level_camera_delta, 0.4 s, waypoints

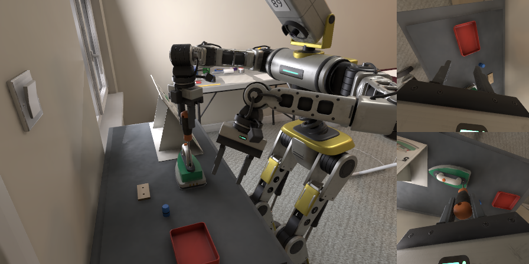R -50 329 762, 1 100 0, 68 0 -74, 33. L 56 383 548, -37 91 -18, -92 -32 24, 54. Base. Camera 574, -2 43 90, 100 4 0

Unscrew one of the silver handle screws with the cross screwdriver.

R500499499500456500468 L500500500 B500500500
